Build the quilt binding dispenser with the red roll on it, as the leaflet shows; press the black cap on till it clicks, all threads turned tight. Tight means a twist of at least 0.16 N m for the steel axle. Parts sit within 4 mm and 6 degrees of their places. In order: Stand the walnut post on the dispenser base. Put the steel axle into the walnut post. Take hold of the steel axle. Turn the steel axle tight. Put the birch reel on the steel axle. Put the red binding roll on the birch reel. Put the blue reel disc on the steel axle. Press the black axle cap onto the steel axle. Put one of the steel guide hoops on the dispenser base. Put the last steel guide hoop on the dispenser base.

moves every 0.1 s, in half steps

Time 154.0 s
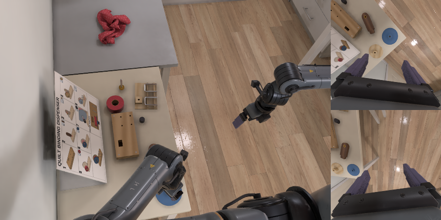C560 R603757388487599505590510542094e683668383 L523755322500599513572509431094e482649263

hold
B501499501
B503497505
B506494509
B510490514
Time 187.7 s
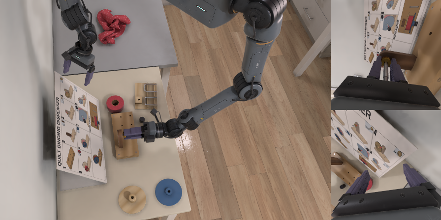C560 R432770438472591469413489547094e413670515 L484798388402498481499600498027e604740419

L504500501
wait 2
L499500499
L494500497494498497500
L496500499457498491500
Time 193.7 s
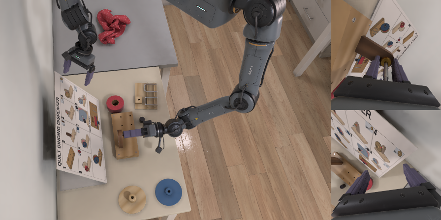C560 R432770438472591469413489547094e413670515 L484798387402499481510412454036e598737403

L500500500607500518500
L500500500606502520500
L500500500607500521500
L500500503607500521500
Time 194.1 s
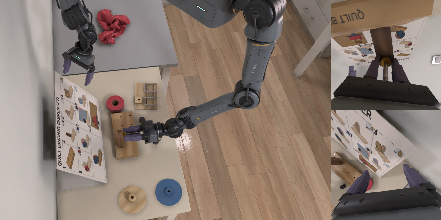C560 R432770438472591469413489547094e413670515 L483798387402499480519476405036e602738409

L501500501606500520500
L501500499606502520500e508502518
L499500499606502520500
L499500499606500520500
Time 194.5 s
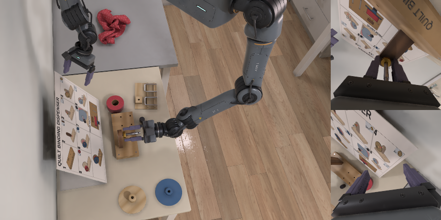C560 R432770438472591469413489547094e413670515 L483798387402500481516556418036e603739414

L500500500607500521500
L501500501607500521500
L500500500607500518500
L500500500606502520500
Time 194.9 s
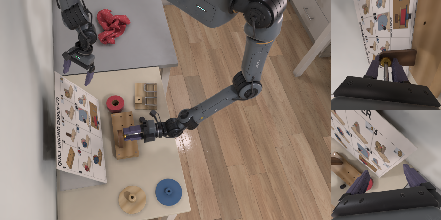C560 R432770438472591469413489547094e413670515 L483798388402500480503599486036e604741421

L500500500607500521500
L500500500607500521500
L500500500606500520500e490504520
L500500500606500520500
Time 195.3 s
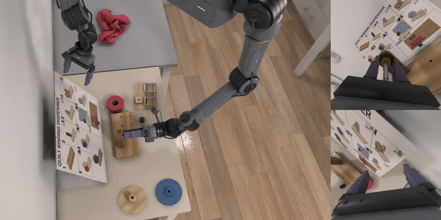C560 R432770438472591469413489547094e413670515 L484798387402500480487577562036e602742427

L500500500600500520500
L500500500562500512500
hold
L500500500
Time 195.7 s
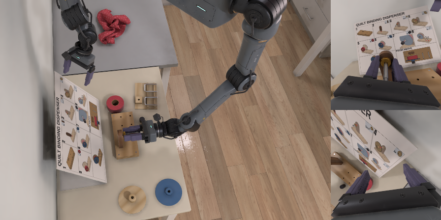C560 R432770438472591469413489547094e413670515 L484798387402500480482538591036e599742431

L499500501500500500464
hold
L500500500
hold
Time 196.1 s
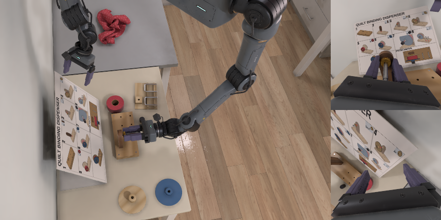C560 R432770438472591469413489547094e413670515 L483798387402500480482538591032e599742431

hold
hold
L500500500493502499500
L500500500456500492500
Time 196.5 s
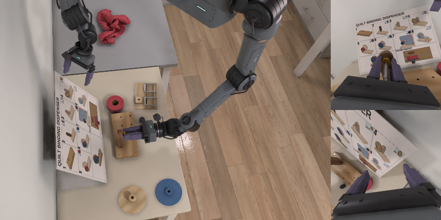C560 R432770438472591469413489547094e413670515 L483798387402500481482540590027e599742430

L500500500416500483500
L500500500400500480500
L500500500397500480500
L501500501395500479500
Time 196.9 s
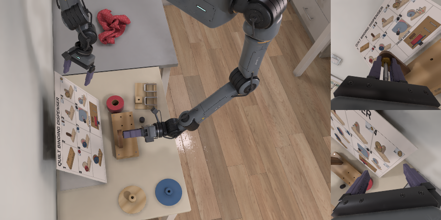C560 R432770438472591469413489547094e413670515 L483798387402499480491590542027e602741426

L501500501397500480500
L501500499397500480500e509494463
L501500499395500479500
L501500499395500479500
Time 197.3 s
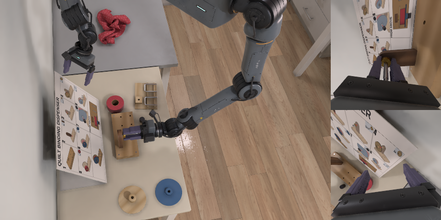C560 R432770438472591469413489547094e413670515 L483798387402499480506593464027e604740419

L503500500398500479500
L503500500398500479500
L501500501395500479500
L500500500395500479500
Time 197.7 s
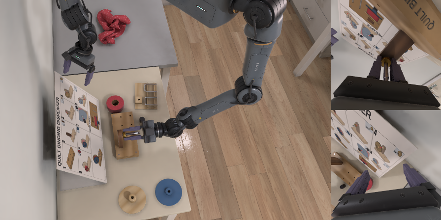C560 R432770438472591469413489547094e413670515 L483798388402500481518538409027e603739413

L500500500397500480500
L500500500397500480500
L501500501397500480500
L503500500396500482500e482492473
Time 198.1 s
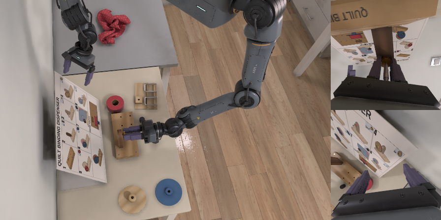C560 R432770438472591469413489547094e413670515 L483798388402500480518460410027e601738407

L503500500396500482500
L500500500397500480500
L500500500397500480500
L501500501395500479500
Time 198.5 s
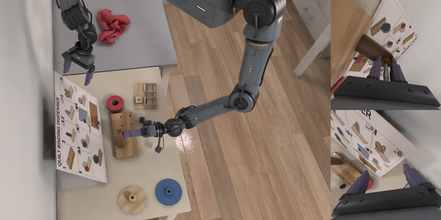C560 R432770438472591469413489547094e413670515 L483798387402499480508406467027e597736403

L501502501397500477500
L503502500395500479500
L503502500404502481500
L503500500441500488500
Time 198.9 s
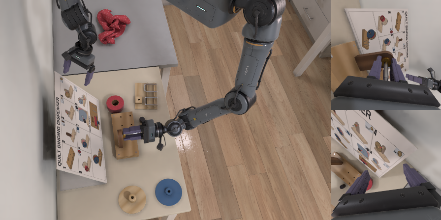C560 R432770438472591469413489547094e413670515 L483798387402499481493410542027e593735399

L503500500480500495500
L501500501497500497500
hold
hold
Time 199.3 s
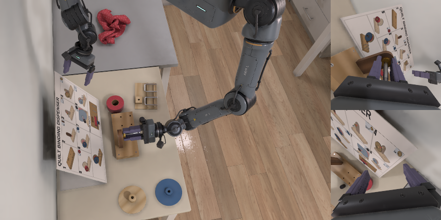C560 R432770438472591469413489547094e413670515 L483798387402499481490414551027e592735399

L503502500457500491500
L503502500413500483500
L501502499398498479500e474492484
L500500500398498479500
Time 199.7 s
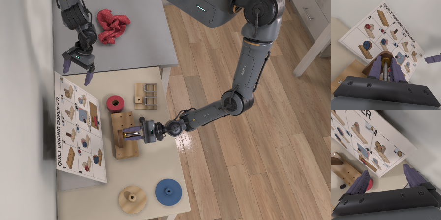C560 R432770438472591469413489547094e413670515 L483798387402499480483452586027e589734397

L501500501397500480500
L501500501395500479500
L501500501395500479500
L501500501397502480500
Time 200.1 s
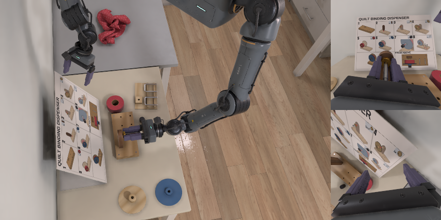C560 R432770438472591469413489547094e413670515 L483798387402500480481531593027e584732395

L501500501397502480500
L501500501403502480500
L501500499438502488500
hold
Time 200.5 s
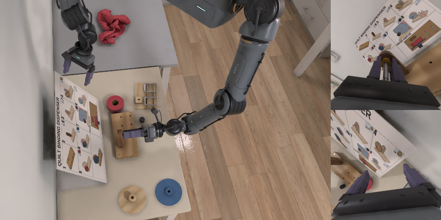C560 R432770438472591469413489547094e413670515 L483798387402500480489583555027e581732394

L503500500
hold
L501500501500500500510
L501500501500500500509
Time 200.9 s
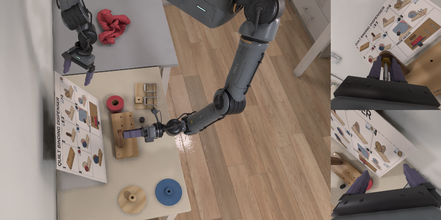C560 R432770438472591469413489547094e413670515 L483798387402499480488584553027e581732394

hold
hold
L501500499503502500500
L499500499516500503500
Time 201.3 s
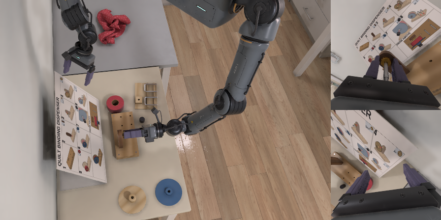C560 R432770438472591469413489547094e413670515 L484798387402499481489582555036e581732394

L497500500534500507500
L497502503566500511500
L500502500593500516500e513502501
L500500500606500520500
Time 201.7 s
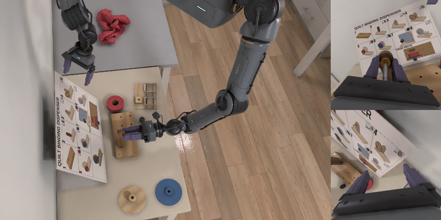C560 R432770438472591469413489547094e413670515 L483798388402500480482539590036e583732395

L500500500607500521500
L501500499607500521500
L500500500607500521500
L500500500607500521500
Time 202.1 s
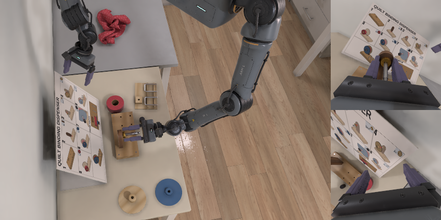C560 R432770438472591469413489547094e413670515 L483798387402500480482458589036e588734396

L500500500606500520500
L500500500606500520500e517504508
L500500500607500521500
L500500500607500521500
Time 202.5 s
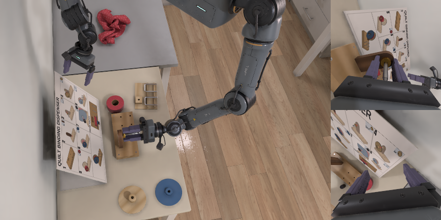C560 R432770438472591469413489547094e413670515 L483798387402500480495404529036e592735399

L501500501607502521500
L501500499606502520500
L500500500607500518500
L500500500609500520500
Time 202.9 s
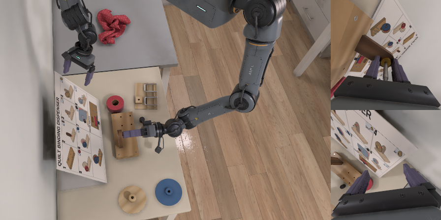C560 R432770438472591469413489547094e413670515 L483798387402500480510414450036e598736403

L501500501607500521500
L500500500606500520500
L500500500606500520500e511504518
L500500500606500520500
